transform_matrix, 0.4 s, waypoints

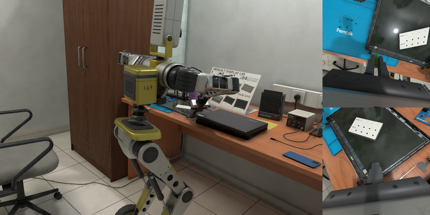R 427 200 772, 13 63 -77, 98 -21 -1, 0. L 336 448 867, -1 2 -100, 31 -95 -3, 10. Base. Camera -632 -1185 1320, 48 83 -29, 87 -49 4
right matrix: 0.169 0.978 0.126 0.427 0.750 -0.211 0.627 0.200 0.639 -0.012 -0.769 0.772; gripper: 0.000
left matrix: 0.952 0.306 -0.014 0.336 0.306 -0.952 0.024 0.448 -0.006 -0.027 -1.000 0.867; gripper: 0.010
base: 0.000 0.000 0.000

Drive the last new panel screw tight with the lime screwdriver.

right matrix: 0.171 0.977 0.124 0.427 0.753 -0.211 0.623 0.199 0.635 -0.013 -0.772 0.770
left matrix: 0.992 -0.129 -0.008 0.336 -0.129 -0.991 0.023 0.448 -0.011 -0.022 -1.000 0.865; gripper: 0.000
